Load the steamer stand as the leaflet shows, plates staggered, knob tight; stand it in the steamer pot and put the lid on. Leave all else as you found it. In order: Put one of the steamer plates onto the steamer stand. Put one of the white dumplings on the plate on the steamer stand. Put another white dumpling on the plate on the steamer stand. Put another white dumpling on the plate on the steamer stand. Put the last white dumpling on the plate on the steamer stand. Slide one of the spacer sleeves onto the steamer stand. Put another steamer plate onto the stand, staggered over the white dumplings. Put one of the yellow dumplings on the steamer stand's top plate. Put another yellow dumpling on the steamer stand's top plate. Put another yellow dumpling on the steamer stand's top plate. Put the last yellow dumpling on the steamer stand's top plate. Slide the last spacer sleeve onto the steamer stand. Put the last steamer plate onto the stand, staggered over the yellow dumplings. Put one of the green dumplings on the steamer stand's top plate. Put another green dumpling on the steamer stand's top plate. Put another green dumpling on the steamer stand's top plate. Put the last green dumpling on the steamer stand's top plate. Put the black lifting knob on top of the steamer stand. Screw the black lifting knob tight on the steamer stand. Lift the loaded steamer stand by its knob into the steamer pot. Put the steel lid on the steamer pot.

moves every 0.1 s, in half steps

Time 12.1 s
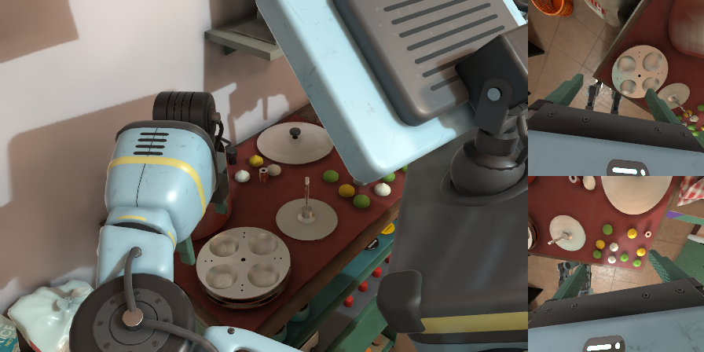C536 R541607477500600501534499594110e616565472 L469622379500600500534500594110e468579302

hold
R500502500 L500502500
Re502498501 Le500498500
Re500492503 Le501492498
Re502488504 Le501488498
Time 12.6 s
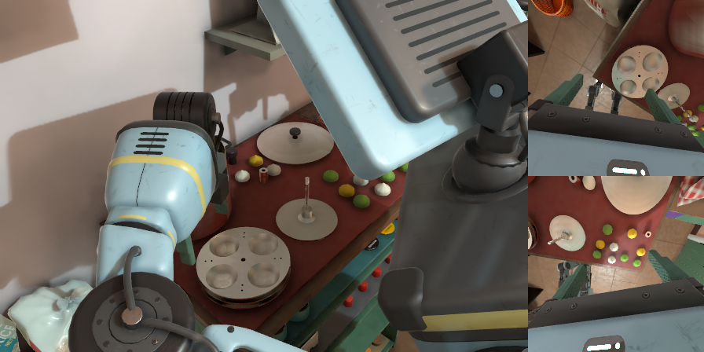C536 R541607477500600501534499594110e617564472 L469622379500600500534500594110e468579302

R500502500e502486504 L500504500e501488498
Re501484506 Le501486498
R500504500e502480507 Le502482497
Re502478507 Le505478497
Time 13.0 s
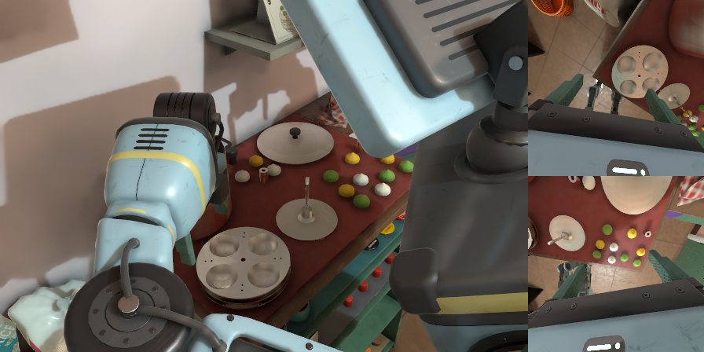C536 R541608477500600501534499594110e617561473 L469622379500600500534500594110e469575302

Re501476506 Le507476498
Re501474506 Le507476498
R501500498e501474506 L500502500e508474499
Re501474506 L501502498e511474499
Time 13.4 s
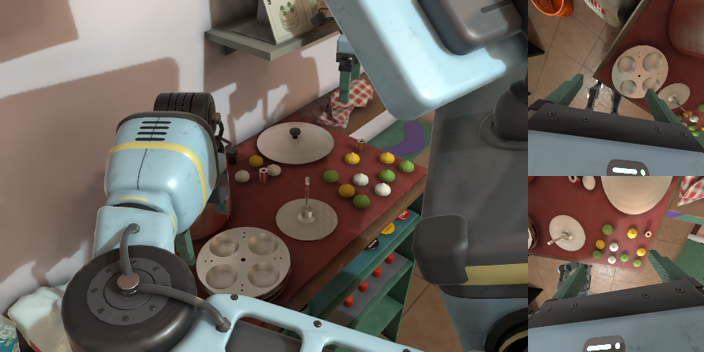C536 R541608477501600501534499594110e618555475 L469622379500600500534500594110e471569301

Re499474504 Le511476499
R500500500e500474503 L500500500e512478502
R500500500e499478502 L500500500e512482502
R500496500e499480502 Le510482500
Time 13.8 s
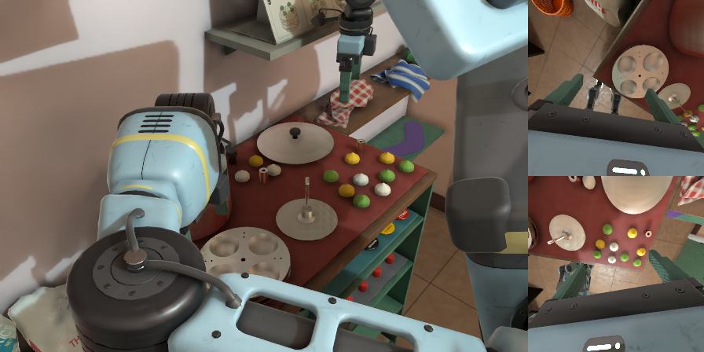C536 R541608477501600501534499594110e618550475 L469622379500600500534500594110e473565301

Re500484500 L500498500e509488502
R500498500 Le506492499
hold
hold
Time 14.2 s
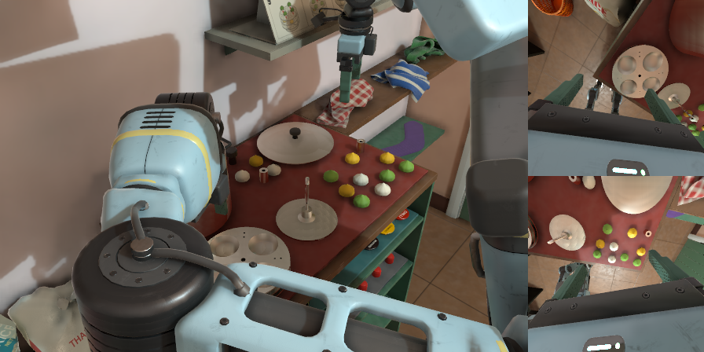C536 R541608477501600501534499594110e617547475 L469622379500600500534500594110e475563302

hold
hold
hold
B499499500
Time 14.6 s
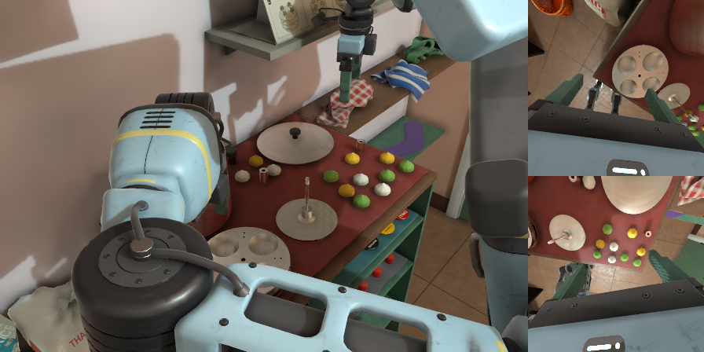C536 R541607477501600501534499594110e618547475 L469622379500600500534500594110e474563302

B494495502
B485487504
B476478506
B470473507
